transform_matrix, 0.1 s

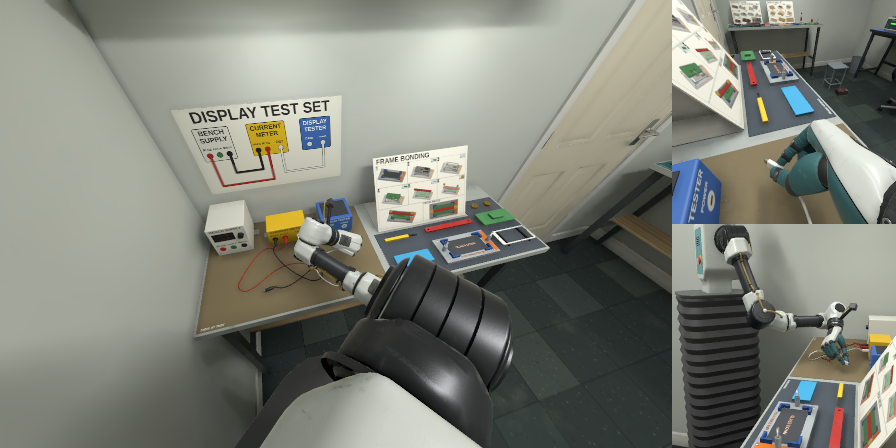R 292 -555 47, 17 -55 -82, -97 -26 -2, 0, tips 20 38 124, 16 54 125, 6 45 63, -10 43 56, -22 42 51. Base. Head -55 46. Camera 36 -71 706, 40 -57 -72, -82 -57 0
matrix: 0.200 -0.966 0.166 0.292 -0.795 -0.259 -0.549 -0.555 0.573 -0.022 -0.819 0.047; gripper: 0.000; thumb: 0.020 0.038 0.124; index: 0.016 0.054 0.125; middle: 0.006 0.045 0.063; ring: -0.010 0.043 0.056; little: -0.022 0.042 0.051
base: 0.000 0.000 0.000
head: -0.962 0.801

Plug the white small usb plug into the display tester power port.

matrix: 0.200 -0.966 0.166 0.292 -0.794 -0.259 -0.549 -0.555 0.573 -0.022 -0.819 0.046; thumb: 0.021 0.056 0.117; index: 0.019 0.037 0.118; ring: -0.011 0.043 0.056; little: -0.021 0.041 0.051
